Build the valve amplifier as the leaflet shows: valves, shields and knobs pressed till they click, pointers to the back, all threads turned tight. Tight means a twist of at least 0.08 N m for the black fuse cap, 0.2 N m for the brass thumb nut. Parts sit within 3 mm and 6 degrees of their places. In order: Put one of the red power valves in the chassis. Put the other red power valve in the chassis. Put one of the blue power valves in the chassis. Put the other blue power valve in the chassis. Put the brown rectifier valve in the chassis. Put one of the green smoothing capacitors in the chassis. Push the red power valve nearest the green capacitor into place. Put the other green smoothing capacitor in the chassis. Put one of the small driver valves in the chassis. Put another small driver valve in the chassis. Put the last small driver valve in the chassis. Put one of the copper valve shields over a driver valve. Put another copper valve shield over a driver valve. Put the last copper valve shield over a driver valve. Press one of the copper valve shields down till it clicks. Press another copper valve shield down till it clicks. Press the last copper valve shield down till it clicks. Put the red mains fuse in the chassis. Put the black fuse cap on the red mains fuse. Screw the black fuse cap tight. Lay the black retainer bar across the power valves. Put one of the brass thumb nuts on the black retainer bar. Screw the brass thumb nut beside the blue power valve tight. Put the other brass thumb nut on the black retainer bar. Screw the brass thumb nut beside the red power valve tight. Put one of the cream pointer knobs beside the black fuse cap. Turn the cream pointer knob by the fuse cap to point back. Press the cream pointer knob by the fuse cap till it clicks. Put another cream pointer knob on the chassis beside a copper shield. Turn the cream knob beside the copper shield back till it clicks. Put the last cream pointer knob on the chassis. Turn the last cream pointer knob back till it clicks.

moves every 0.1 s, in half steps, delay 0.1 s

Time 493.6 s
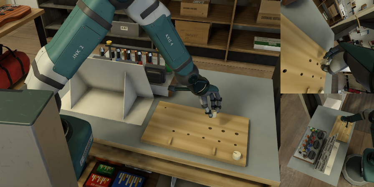C535 R565656444525594478567500574019t516532623i524565625m507565624e488534411

R491472615500480500500
R491474615500480500500
R486476615500482500500
R482476615502482501500
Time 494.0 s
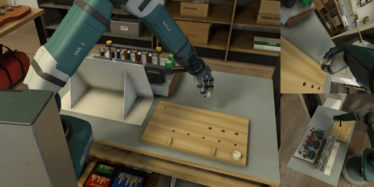C535 R564649471528594482554500584019t516532623i524565625m507565624e485535419

R476476613502482501500
R472478613500482500500
R466478612500482500500
R460480609503482499500
